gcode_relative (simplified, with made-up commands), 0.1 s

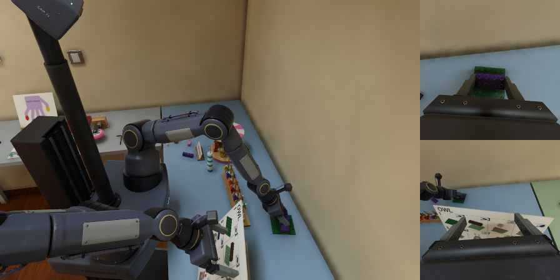R 413 -217 338, 68 18 -71, 25 -97 0, 110. L 649 114 64, 57 2 -82, 4 -100 0, 63. Base. Camera 405 -586 987, -8 79 -61, 100 9 -1

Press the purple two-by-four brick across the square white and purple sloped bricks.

T2 G91 G1 X0.4 Y0.1 Z0.5 A0.1 B-0.2 C0.0 S75.8
